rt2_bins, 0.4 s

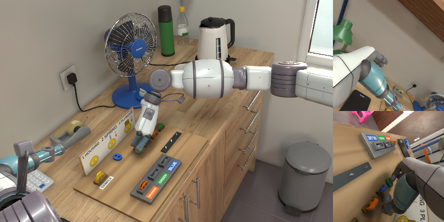R 870 -259 24, 40 9 -91, -17 99 2, 27, tips 24 25 133, 25 91 135, 9 54 93. L 814 241 457, 31 -87 -37, -94 -34 1, 119, tips 21 13 152, 30 -130 154, 6 -130 154. Camera 357 549 873, 35 -72 -60, -92 -38 -8

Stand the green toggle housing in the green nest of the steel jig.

0 125 131 128 128 128 128 197 128 128 128 128 129 128 128 128 128 128 128 128 128 128 128 0 128 128 128 128 128 128 128 128 128
